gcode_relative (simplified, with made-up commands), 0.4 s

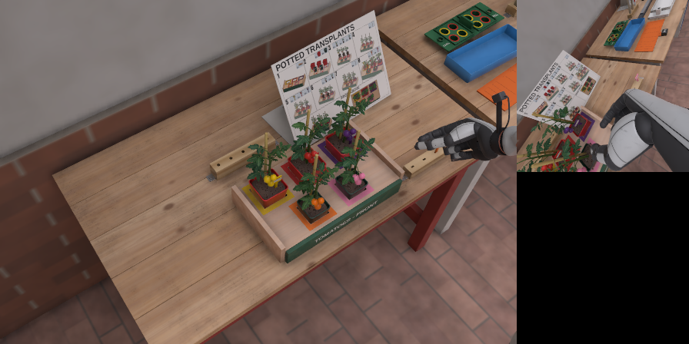R 701 -264 1038, 42 76 -50, 56 -64 -52, 23, tips 21 36 176, 22 97 178, 9 62 105, -14 57 94, -30 55 85. Base. Camera 56 461 2119, 54 -21 -82, -37 -93 0

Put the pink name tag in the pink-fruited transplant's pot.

G91 G1 X13.1 Y-19.2 Z-12.3 A10.3 B4.2 C-11.0 S22.7
